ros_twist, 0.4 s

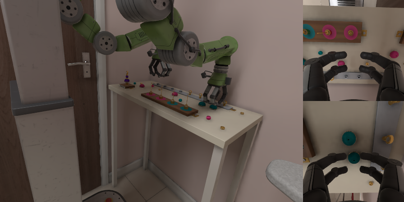R 532 -195 25, 0 0 -100, 100 -1 0, 28, tips 18 -22 131, 18 22 130, -18 22 130, -18 -22 130. L 446 102 104, 0 0 -100, 1 100 0, 28, tips 18 22 130, 18 -22 130, -18 -22 131, -18 22 130. Base. Camera -159 -523 257, 63 70 -32, 76 -65 7

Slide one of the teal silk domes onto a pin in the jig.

right_twist: {linear: {x: 0.002, y: -0.006, z: -0.029}, angular: {x: 0.00, y: 0.00, z: 0.00}}
right_gripper: {position: 0.028}
right_thumb: {thumb_x: 0.000, thumb_y: 0.000, thumb_z: 0.000}
right_index: {index_x: 0.000, index_y: 0.000, index_z: 0.000}
right_middle: {middle_x: 0.000, middle_y: 0.000, middle_z: 0.000}
right_ring: {ring_x: 0.000, ring_y: 0.000, ring_z: 0.000}
left_twist: {linear: {x: 0.000, y: 0.000, z: 0.000}, angular: {x: 0.00, y: 0.00, z: 0.00}}
left_gripper: {position: 0.029}
left_thumb: {thumb_x: 0.000, thumb_y: 0.000, thumb_z: 0.000}
left_index: {index_x: 0.000, index_y: 0.000, index_z: 0.000}
left_middle: {middle_x: 0.000, middle_y: 0.000, middle_z: 0.000}
left_ring: {ring_x: 0.000, ring_y: 0.000, ring_z: 0.000}
cmd_vel: {linear: {x: 0.000, y: 0.000}, angular: {z: 0.000}}
